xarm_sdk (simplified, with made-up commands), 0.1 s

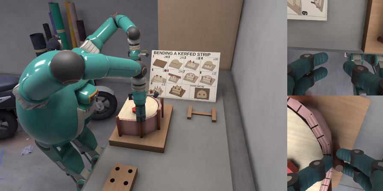R 446 -81 162, -1 -4 -100, 35 -94 3, 5, tips 0 -10 145, 12 10 146, -12 14 146. L 322 294 200, 0 0 -100, 1 -100 0, 21, tips 0 20 146, 12 -18 147, -12 -18 147. Base. Camera 675 -774 739, -24 81 -53, 97 25 -6
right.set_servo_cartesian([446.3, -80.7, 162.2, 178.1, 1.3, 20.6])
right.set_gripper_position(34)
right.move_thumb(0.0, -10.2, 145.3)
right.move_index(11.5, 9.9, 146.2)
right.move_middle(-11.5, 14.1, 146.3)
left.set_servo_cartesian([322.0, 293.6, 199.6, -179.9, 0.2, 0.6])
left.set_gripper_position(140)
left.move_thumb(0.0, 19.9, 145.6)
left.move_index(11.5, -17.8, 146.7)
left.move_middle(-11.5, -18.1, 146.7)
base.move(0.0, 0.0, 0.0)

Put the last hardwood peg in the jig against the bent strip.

right.set_servo_cartesian([446.3, -80.9, 161.6, 177.8, 1.6, 20.2])
right.set_gripper_position(57)
right.move_thumb(0.0, -12.3, 145.3)
right.move_index(11.5, 12.3, 146.1)
right.move_middle(-11.5, 16.6, 146.3)
left.set_servo_cartesian([322.2, 293.6, 199.3, -179.9, 0.2, 0.6])
left.move_index(11.5, -18.2, 146.8)
left.move_middle(-11.5, -18.0, 146.9)
